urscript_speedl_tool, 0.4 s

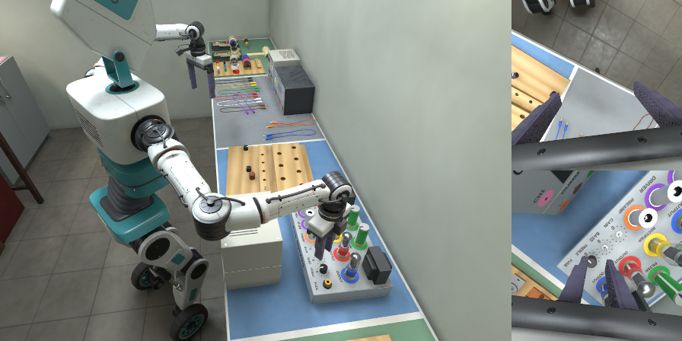R 190 777 553, 1 100 0, 73 -1 69, 31. L -249 633 1326, 0 100 0, -69 0 72, 128. Base. Camera 916, -1 64 77, 100 1 0

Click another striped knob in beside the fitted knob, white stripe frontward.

speedl(in_tool([0.186, 0.092, -0.034, 0.01, -0.01, -0.13]), a=5) # right
rq_move(188) # right
speedl(in_tool([0.000, 0.000, 0.000, 0.00, 0.00, 0.00]), a=5) # left
rq_move(0) # left
set_base([0.000, 0.000, 0.000])
